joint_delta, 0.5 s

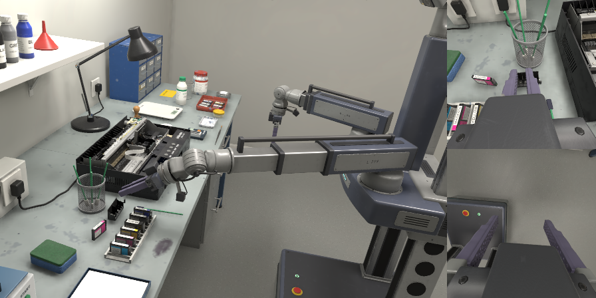R joints 26 2 8 0 -90 -26, 419 -349 789, 0 0 -100, 0 -100 0, 80. L joints 26 136 120 32 -41 -39, 836 469 895, 83 3 -55, 4 -100 0, 14. Torso joints 538. Camera 452 1423 1536, 10 -90 -43, -98 -16 11

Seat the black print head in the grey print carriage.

L500500500499499501500 T492
